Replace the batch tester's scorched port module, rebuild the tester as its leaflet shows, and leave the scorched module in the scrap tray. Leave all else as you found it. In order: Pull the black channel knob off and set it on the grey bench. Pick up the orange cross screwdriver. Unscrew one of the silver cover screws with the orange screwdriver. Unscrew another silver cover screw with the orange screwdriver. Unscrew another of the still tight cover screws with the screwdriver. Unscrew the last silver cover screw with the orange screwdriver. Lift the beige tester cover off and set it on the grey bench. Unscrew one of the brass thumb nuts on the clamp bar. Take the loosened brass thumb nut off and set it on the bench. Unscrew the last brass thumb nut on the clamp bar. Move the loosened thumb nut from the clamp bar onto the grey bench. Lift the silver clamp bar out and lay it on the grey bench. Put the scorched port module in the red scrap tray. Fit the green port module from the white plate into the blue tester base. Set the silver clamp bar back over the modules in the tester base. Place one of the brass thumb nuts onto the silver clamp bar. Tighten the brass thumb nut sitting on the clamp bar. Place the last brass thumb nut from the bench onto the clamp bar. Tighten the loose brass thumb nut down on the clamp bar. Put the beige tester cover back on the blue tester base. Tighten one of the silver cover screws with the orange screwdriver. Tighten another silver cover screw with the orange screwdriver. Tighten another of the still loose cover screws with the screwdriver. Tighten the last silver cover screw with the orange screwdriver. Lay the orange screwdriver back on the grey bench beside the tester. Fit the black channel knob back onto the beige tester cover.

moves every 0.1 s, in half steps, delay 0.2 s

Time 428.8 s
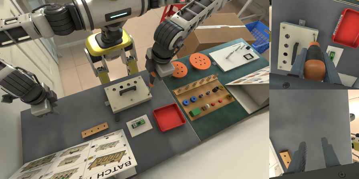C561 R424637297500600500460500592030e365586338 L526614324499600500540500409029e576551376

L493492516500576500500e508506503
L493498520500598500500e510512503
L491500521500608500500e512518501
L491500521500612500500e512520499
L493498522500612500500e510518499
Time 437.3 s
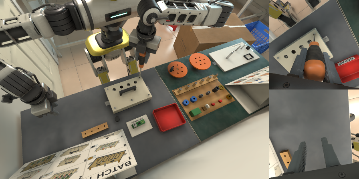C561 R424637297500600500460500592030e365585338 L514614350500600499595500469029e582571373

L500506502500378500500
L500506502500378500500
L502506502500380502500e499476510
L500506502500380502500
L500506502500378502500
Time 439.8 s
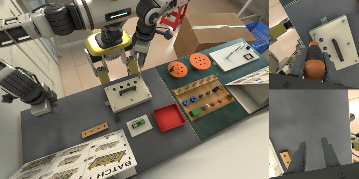C561 R424637297500600500460500592030e365585338 L514614350500600500475500403029e573538385

L500492500500548500500
L500496502500592500500e515526489
L500500502500614500500
L500500502500618500500
L502500500500618500500e515534485
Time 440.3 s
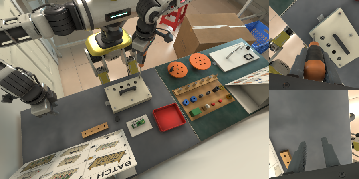C561 R424637297500600500460500592030e365586338 L514613350500600500443500418029e576541384

L502500500500620500500
L500500500500620500500
L500500500500618500500e507530486
L502500500500618500500
L502500500500618498500
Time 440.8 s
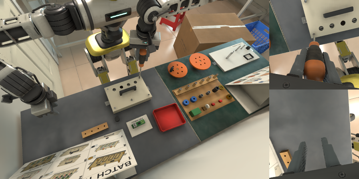C561 R424637297500600500460500592030e365585338 L514613350500600500401500516029e580552380

L502500498500620498500e505528488
L500500498500620500500
L500500500500618500500
L500500500500618500500e503526490
L500500498500620500500
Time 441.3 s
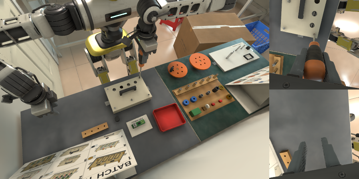C561 R424637297500600500460500592030e365586338 L515613350501600500472500596029e581560376

L500500498500620500500
L500500498500618500500
L498500500500618500500e499522492
L498500500500618500500
L498500500500620500500
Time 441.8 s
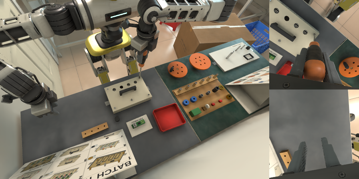C561 R424637297500600500460500592030e365585338 L515613350500600500574500568029e582568374

L500500500500620500500e500502500
L500502500500610500500e500488504
L500506500500568500500
L500512500500516500500
L500510500500454500500
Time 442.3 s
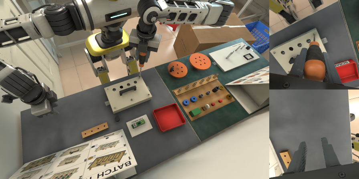C561 R424637297500600500460500592030e365586338 L514613350500600500594500466029e582571373

L502508500500406500500
L502506500500384500500
L502506502500380500500e501472510
L500506502500380500500
L500506502500380500500
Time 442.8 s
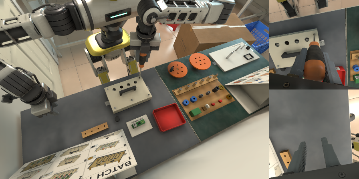C561 R424637297500600500460500592030e365586338 L515614350500600499599500512029e582569373

L500506502502378500500
L500506502500378502500e497474510
L500506502500380502500e499482508
L500506502500380502500
L498506500500378502500
